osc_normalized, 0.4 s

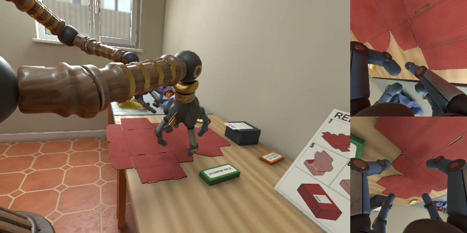R 771 -158 88, 22 36 -91, -6 93 36, 119, tips 0 -70 179, 69 0 179, 0 69 179, -69 0 179. L 765 236 63, 46 -11 -88, -84 -38 -39, 15, tips 0 0 179, 34 0 132, 0 -34 132, -34 0 132. Base. Camera 495 -756 380, 35 88 -31, 94 -34 10

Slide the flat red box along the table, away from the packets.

[0.001, 0.002, -0.051, 0.000, 0.000, 0.000, -0.22, 0.000, 0.000, 0.000, 0.000, 0.000, 0.000, 0.000, 0.000, 0.000, 0.000, 0.000, 0.000, 0.000, 0.001, -0.052, 0.000, 0.000, 0.000, 0.85, 0.000, 0.000, 0.000, 0.000, 0.000, 0.000, 0.000, 0.000, 0.000, 0.000, 0.000, 0.000, 0.000, 0.000, 0.000]
